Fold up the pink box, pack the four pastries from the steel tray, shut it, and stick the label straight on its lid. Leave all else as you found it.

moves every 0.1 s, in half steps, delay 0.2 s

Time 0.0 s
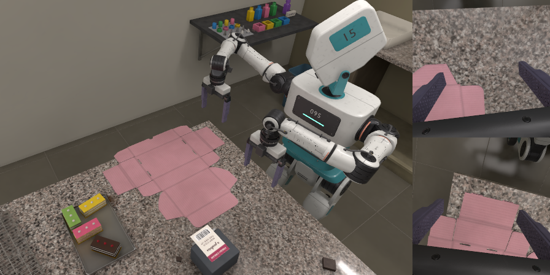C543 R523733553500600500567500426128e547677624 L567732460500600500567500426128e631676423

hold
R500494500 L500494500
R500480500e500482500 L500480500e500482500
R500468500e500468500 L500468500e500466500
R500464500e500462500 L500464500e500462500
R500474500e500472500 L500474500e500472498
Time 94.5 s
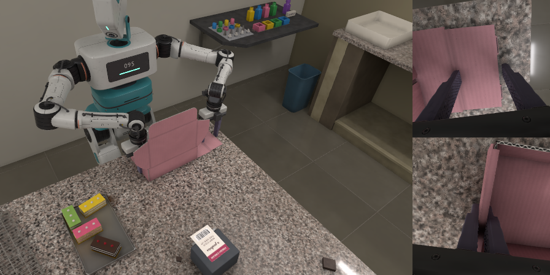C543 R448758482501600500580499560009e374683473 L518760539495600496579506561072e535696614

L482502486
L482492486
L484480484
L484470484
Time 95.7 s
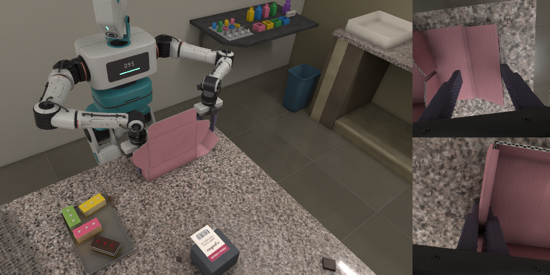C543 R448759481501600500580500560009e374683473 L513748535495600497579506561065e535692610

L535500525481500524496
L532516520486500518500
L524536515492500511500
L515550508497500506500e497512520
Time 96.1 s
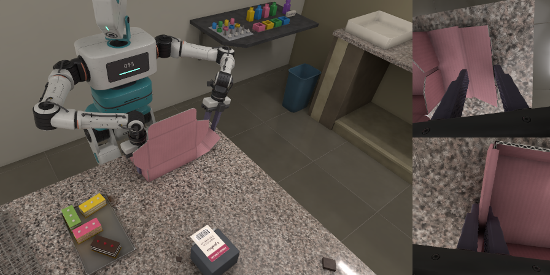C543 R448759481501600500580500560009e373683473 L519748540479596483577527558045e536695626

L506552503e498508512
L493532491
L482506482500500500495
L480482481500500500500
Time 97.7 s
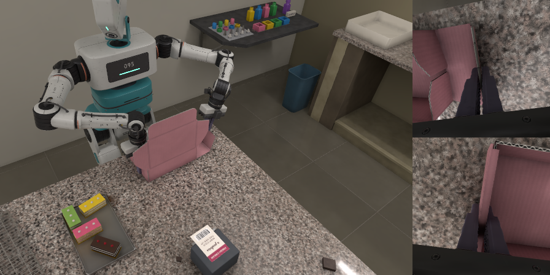C543 R448759481501600500580500560009e374683473 L511755533475595481575532558003e535698621

L504478501507500491500
L499454496512500485500
L489446489514500482500
L482450484512500483500
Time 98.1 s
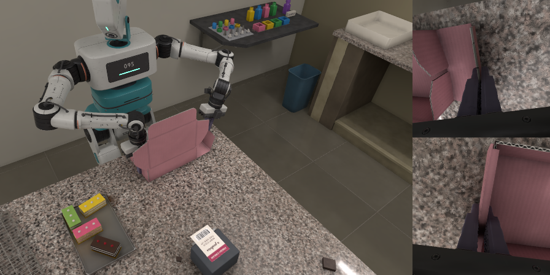C543 R448759481501600500580499561009e373683473 L511753533476595482576531558002e535697620

L473454476512500485500
L467460472512500487500
L462468467510500487500e481466429
L460476465510500487500e473468426
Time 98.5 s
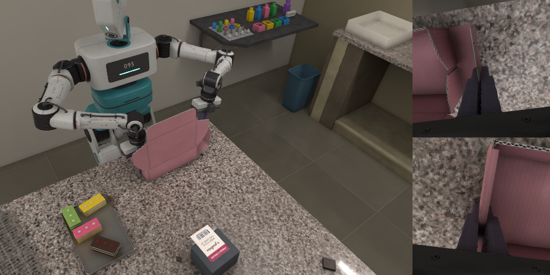C543 R448759481502600500580498561009e373683473 L507742530488599491578515560002e534691607

L456484464510500487500e468476423
L458492464510500487500e465482429
L473498476e479488461
hold
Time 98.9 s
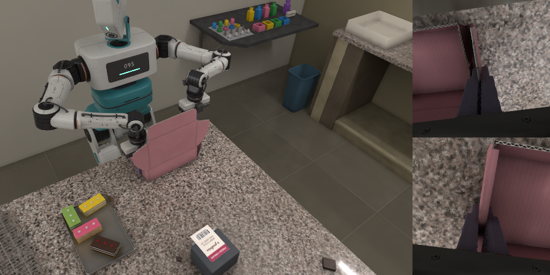C543 R448759481501600500580499560009e373683473 L498736523499600500579501561002e528684591

L500502498500500502500
hold
hold
L501502496500500502520
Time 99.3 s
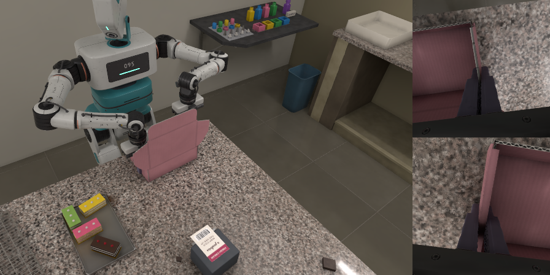C543 R448759481501600500580499561009e373683473 L495736521503600503579496561002e525683585

hold
hold
hold
L500502498
L500502498500500500500
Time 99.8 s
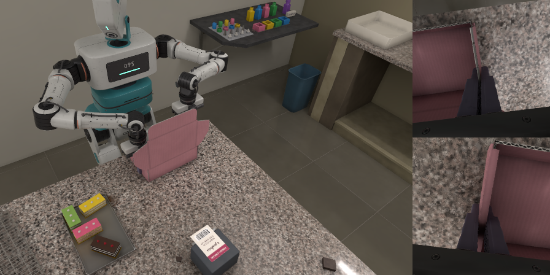C543 R448759481501600500580499560009e373683473 L494736521503600502579496561008e525683585

L502496498
L508462501497500504500e506464517
L519430507495500509497e512452532
L538432517488500517500e525472558
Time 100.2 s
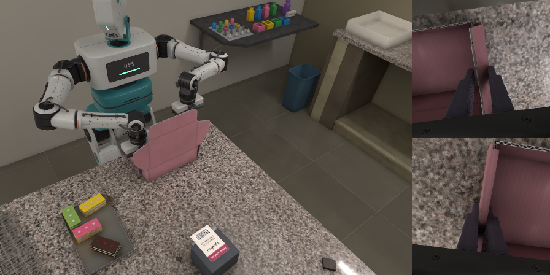C543 R448759481501600500580500561009e374683473 L494735521503600502579496561022e525682585

L557456528483500524478e537504586
L564478535481500526500
L560496536480500528500
L556516536480500528500
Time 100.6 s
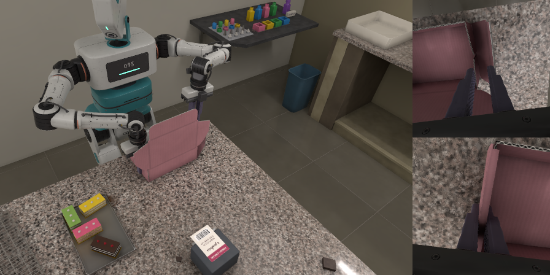C543 R448759481501600500580499561009e374683473 L502722525491599493579511560022e530677598

L552534535480500528500
L543554530481500526500
L530566518481500526509
L499558496483500524500
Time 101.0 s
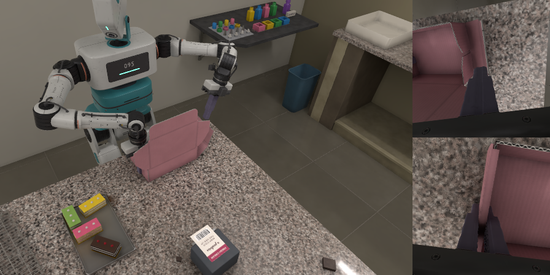C543 R448759481501600500580500561009e374683473 L514724533470593478574537556000e536686619

L467538472486500518534
L451520459492500511500
L449508457497500504540e501502476
L451506457500498500535
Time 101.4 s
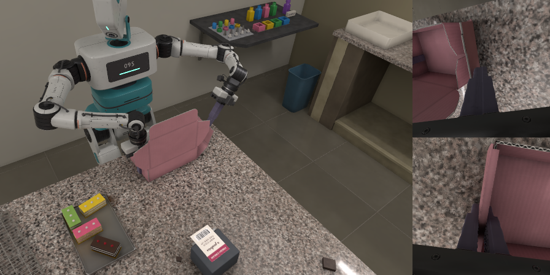C543 R448759481501600500580500561009e374683473 L514736533455582466566557550001e536695629

L449508457502500498519
L451514457
L453520462
L460532467505500495500
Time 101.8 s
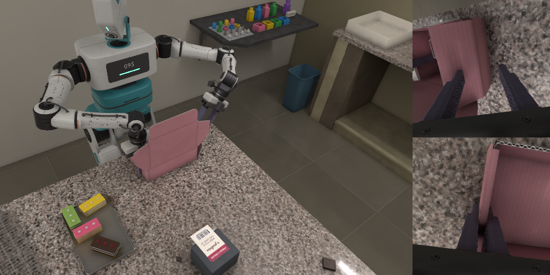C543 R448759481501600500580500561009e374683473 L503737524454582465565558549060e536696621

L465540471509500489500
L476536481514500482500
L487528488519500476500
L495524493521500475500
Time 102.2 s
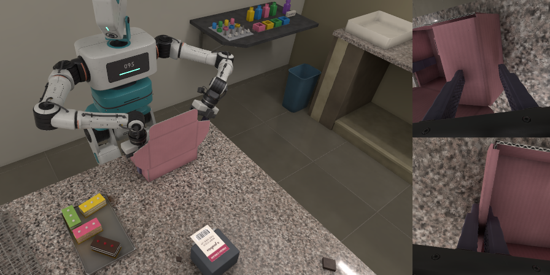C543 R448759481501600500580500561009e374683473 L494743517458585468567553551060e534697612

R496524499502500502510 L499524496521500475497
R498518500502500502505 L502524498519500474500
R498512500502500502519 L504524499519500474500
R500506500 L506528501519500474491e477478445
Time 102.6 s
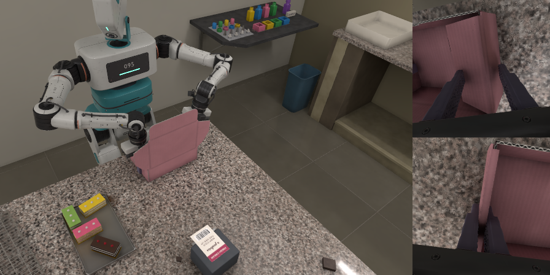C543 R448759481501600500580500561009e374683473 L492748516474595481575532558060e532693599

R502498498502500500500 L508530503519500476475
R502492498 L509532507514500482500
R500490500 L511532509510500485490
R497458506495500495500 L513520510505500491484
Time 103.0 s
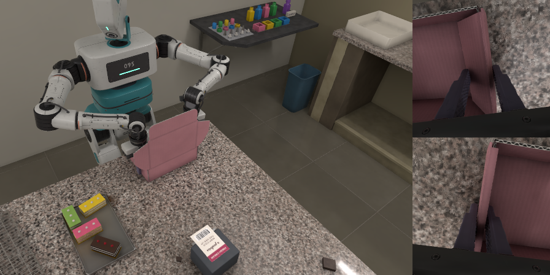C543 R448759481500600500580500561028e374682473 L493754516494600496579507561032e526689587

R496422516489500491500 L511512509502500498475
R497404522485500488500 L509508507
R500410528485498488492 L507504507
R510436546482492484500e495460507 L505502505
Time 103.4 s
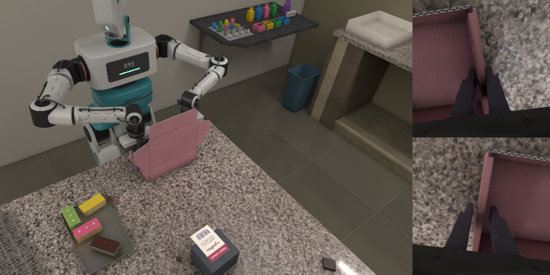C543 R448749483504600496579499561028e371678473 L495757518500600500579500561012e526689586

R525464568481488479483e511470508
R532482579481486477500e525478507
R536490581481486475491
R538494582481486475500
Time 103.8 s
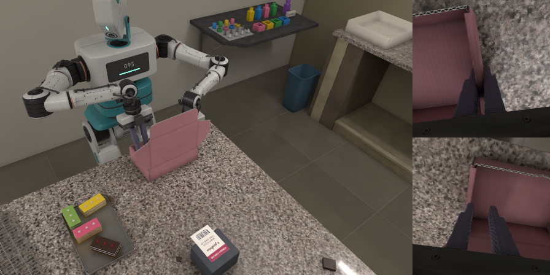C543 R450735493518597483576498565016e370670474 L496757518500600500579500561009e526690587

R538496580481486475495
R546498568481484475500
R553502557483482476500 L500500500
R561506546485482474500e560504522 L500500500500500500500
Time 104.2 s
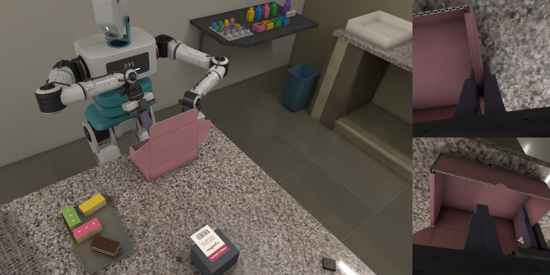C543 R460733513540587470567495574000e385666478 L496757518500600500579500561008e527690587

R567506541485482474500
R569508539485482474500
R569510539485482474500
R564516537488486480500e553524525
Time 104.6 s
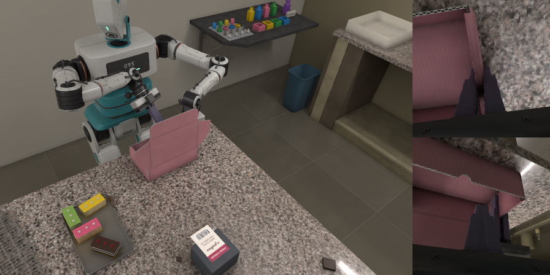C543 R472733522557575466557493582000e395667481 L496757518500600500579500561008e526690587

R554518533494490487500e547522526
R532512520497494494500e528512518
R509504505
hold
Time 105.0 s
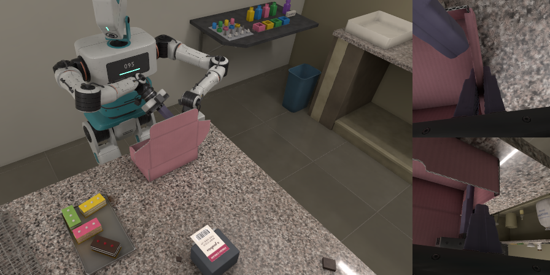C543 R486737530571562467547493588000e407672487 L496757519500600500579500561008e526690587

hold
hold
hold
L500500502
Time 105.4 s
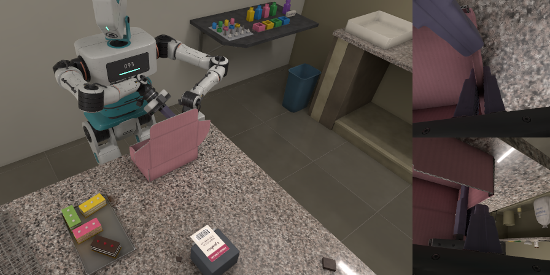C543 R487737531572562468546493589000e408673488 L496757518500600500579500561008e526690587

R498500500
L500498502
R500498500
hold
hold
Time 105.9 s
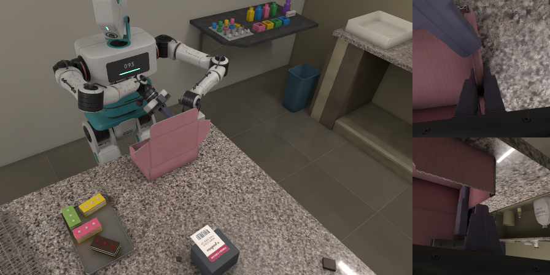C543 R487737531572562468546493589000e408673487 L496757519500600500579500561008e527690588

R500508500
R500514500
R500514500 L500504500
R500512500 L500506500
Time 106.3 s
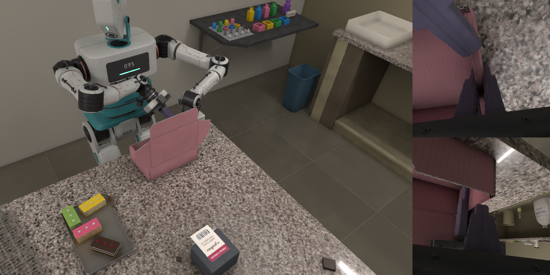C543 R487738531572562468546493589000e408673487 L496757519500600500579500561008e527690588

R498516500 L502508502
R496520499 L502510502
R496526499 L504514503
R496528499 L504516503
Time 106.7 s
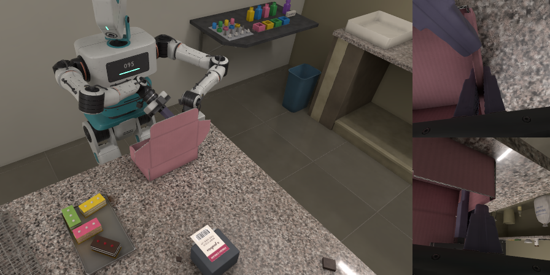C543 R487739531573560467546493589000e409674487 L496757519500600500579501561008e527690588

R496534499 L503520504
R496540499 L505524505
R496544497 L505526505
R496544497 L505526505
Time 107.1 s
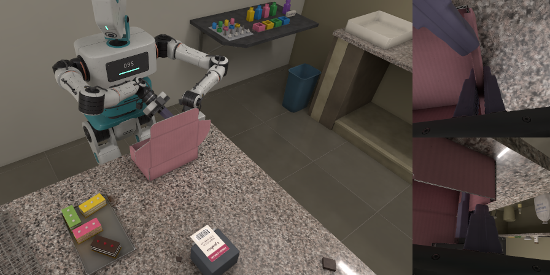C543 R486739531574558467546492589000e409676487 L496758519499600499579501561009e527690588

R496542497
hold
hold
R481502487504506515500e490476497 L505516505
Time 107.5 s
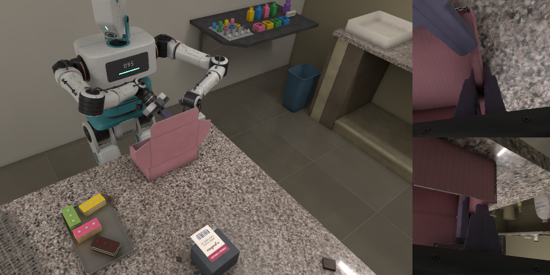C543 R486740531575557467546492589000e409677487 L496758519499600499579501561009e527691588

R465466475506512517510e473452490 L504512503
R445442457506518515509e452448482 L504508503
R432442447508526515515e444452479 L502504500
R423458442510530515500e440462478
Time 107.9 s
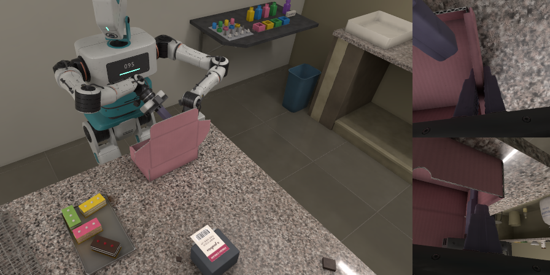C543 R479733525567564463553493584003e403670485 L496758519499600499579501561009e527691588

R417466439510530515516
R415472439510526515500
R415474439510520515511
R415476441510512513500
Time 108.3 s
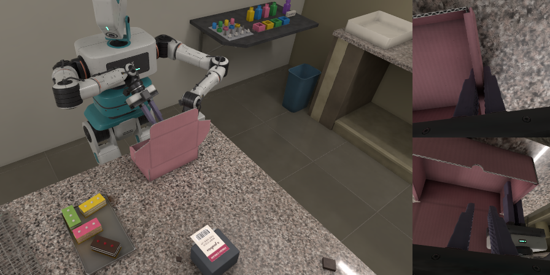C543 R464726514553573457569493572024e392664481 L496758519500600500579500561009e527690588

R415476441513506512512e367500483
R415478442513500512500
R417478443513494510513
R419478443515492510500
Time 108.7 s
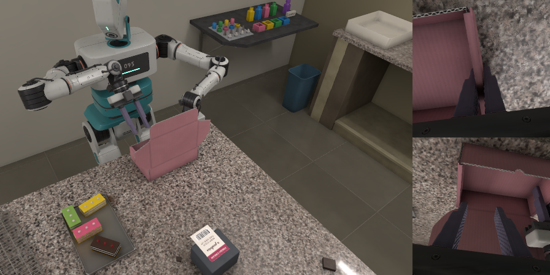C543 R445720501543581460574493567047e367664476 L496758519500600500579500561009e527690588

R418480445515492510512 L500500500
R419482443511492509500 L502490500
R419484441509490509510 L506476497
R419488439507488509500 L513474492
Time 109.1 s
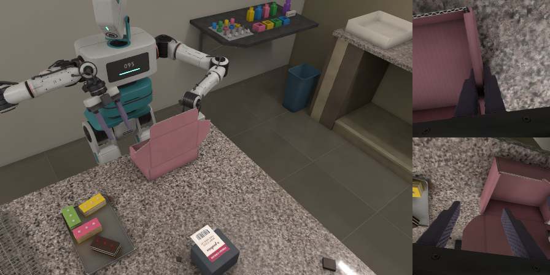C543 R427715489540587472570490571072e335671479 L496758519500600500579500561009e527690588

R421494437505484507509 L520484486
R422500433501482506500 L526492483500498502500
R424504430499480506507 L529496482
R426508430497476506500 L529500482e498496498
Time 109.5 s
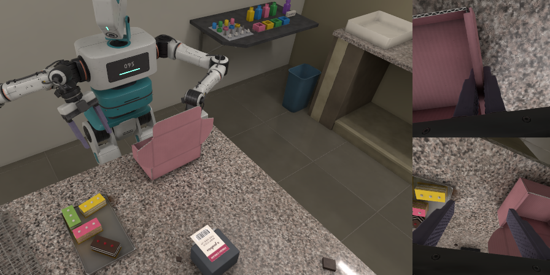C543 R407713474538591482561490578091e312681492 L501754516499600500579500561009e526688587

R426510430495476505508 L526500483498500500500e498496498
R426510430495476505500 L526500483e498498498
R426510430496476503508 L524500485498498502500e499496496
R427510428496476503500 L518500488e499496496
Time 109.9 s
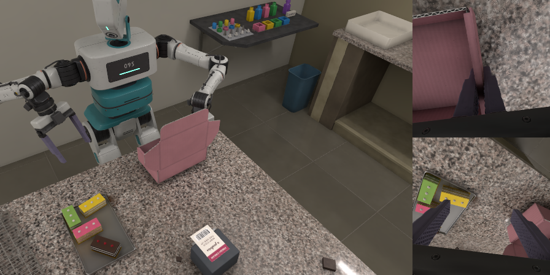C543 R393714460538591487548493587106e306684498 L506753513499600500579501562009e526688586

R427510428493476505508 L511498491e498500498
R426510430493478505500 L506498497
R428510430495478505506 L502500500
R434508435495478505500
